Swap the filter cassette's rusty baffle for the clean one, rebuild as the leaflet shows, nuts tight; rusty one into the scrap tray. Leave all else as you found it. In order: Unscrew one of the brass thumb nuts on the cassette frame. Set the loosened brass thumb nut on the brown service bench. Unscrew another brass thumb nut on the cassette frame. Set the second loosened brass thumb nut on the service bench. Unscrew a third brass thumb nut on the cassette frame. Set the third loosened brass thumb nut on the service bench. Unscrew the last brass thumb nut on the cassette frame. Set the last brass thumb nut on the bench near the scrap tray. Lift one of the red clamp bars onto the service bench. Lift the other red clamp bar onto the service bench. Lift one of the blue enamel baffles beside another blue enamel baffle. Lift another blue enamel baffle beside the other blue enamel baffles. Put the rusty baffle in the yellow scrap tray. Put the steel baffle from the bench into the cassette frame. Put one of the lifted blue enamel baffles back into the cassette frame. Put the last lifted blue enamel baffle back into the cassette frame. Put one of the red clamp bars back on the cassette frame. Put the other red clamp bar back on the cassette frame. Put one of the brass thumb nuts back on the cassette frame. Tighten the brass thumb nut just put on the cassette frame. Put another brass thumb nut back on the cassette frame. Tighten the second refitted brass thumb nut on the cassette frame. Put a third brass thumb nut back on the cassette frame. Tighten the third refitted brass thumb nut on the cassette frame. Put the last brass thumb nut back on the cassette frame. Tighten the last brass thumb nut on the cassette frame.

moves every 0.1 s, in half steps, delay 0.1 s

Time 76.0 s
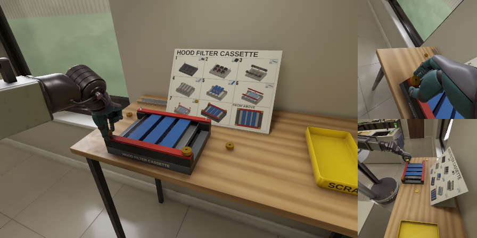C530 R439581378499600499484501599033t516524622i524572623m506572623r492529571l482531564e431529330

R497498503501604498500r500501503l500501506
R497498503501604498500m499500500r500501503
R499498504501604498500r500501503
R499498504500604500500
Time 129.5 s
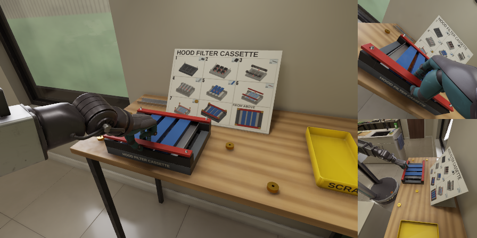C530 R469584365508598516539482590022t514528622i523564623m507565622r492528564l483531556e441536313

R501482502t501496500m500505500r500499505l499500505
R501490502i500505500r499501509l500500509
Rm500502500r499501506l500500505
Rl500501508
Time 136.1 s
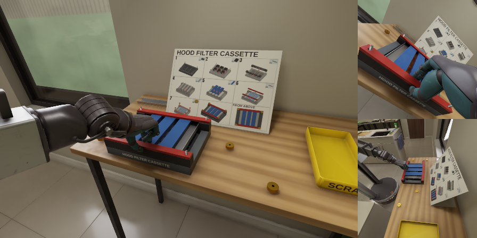C530 R469585365507598517538481590024t515526622i524562623m507566623r492532578l482532570e442537312

Rr500499496l501500497
Rl502499496
Rr500499496
R501500502t501509497i500496499m500497499r500499496l501499497
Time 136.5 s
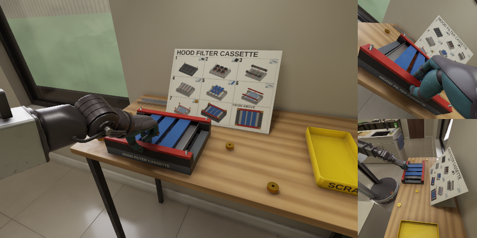C530 R469585365507598517539482590021t515528622i523562623m506565622r492531575l482532568e442537312

R501496502t501511497i500495499m500495499r500499496l501500497
R501490504t501512497i499494499m500495499r500499496
R501488502t501513496i499493498r500499496l501500497
R501492502t501514495i499492498m500494498r500499496l501500497
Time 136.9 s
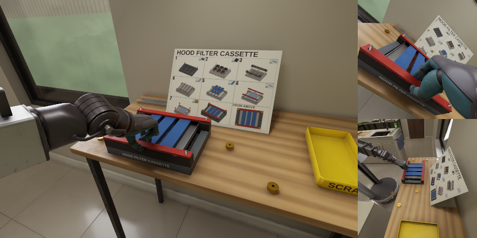C530 R469584365507598516539482591018t515529622i524562623m506563622r492530572l483531564e442536312

R501496502t501516495i499491498m500493498r500499496l501500497
Rt501517495r500500496l501500498
Rt501518494i498490497m499492497l501500498
hold
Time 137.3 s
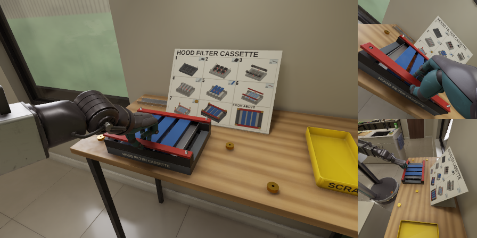C530 R470583365507598516539482591018t515530622i524562623m506562622r492529568l483531560e442535312

R499496502499500496500t502519493r499500497l500500498
R499490502496502493500
R499482502
R498474501499500498500m500493497r500500497
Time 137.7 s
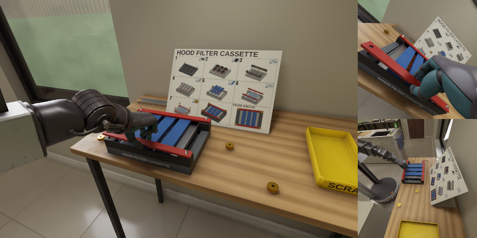C530 R469582365509598515539482591017t515530622i523561622m506562622r492529566l483531558e441534313

R500468500
R501466502
R501478502
hold
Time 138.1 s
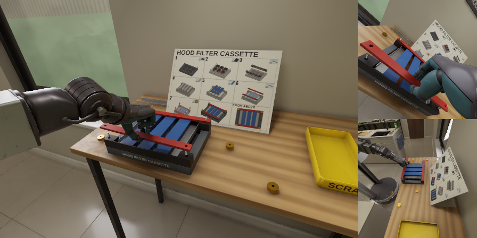C530 R469575365511598515539482591017t515530622i523562622m506562622r492528564l483531557e441529313

hold
hold
R506490500500502500500
R518482499500506500500
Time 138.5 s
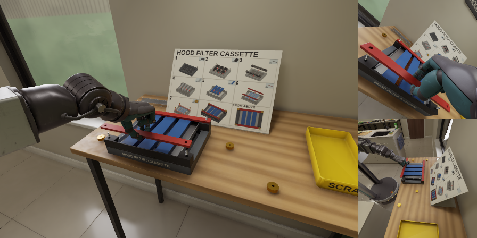C530 R469575365510598515539482591017t515530622i523562622m506562622r492528564l483531557e441528313

R543488497498512501500
R567496495498518501500
R597500491499528502500
R621500486497536503500
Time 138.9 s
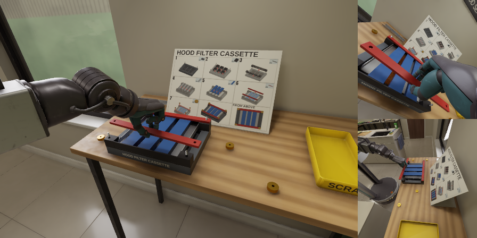C530 R476572364511599513545483588017t515530622i523562622m506562622r492528564l483531557e446526314

R633498485496538501500
R635498487498540501500
R635498487498540501500
R633498485496540501500
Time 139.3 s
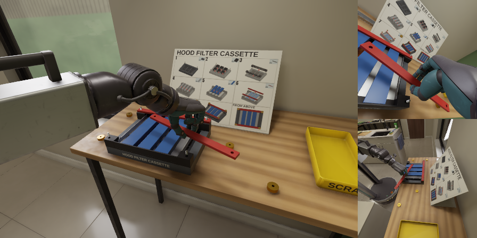C530 R503572360511599508567486573017t515530622i523562622m506562622r492528564l483531557e466525318

R627498487496538501500
R619500487498534501500
R598512488498528501500
R575526493500522500500
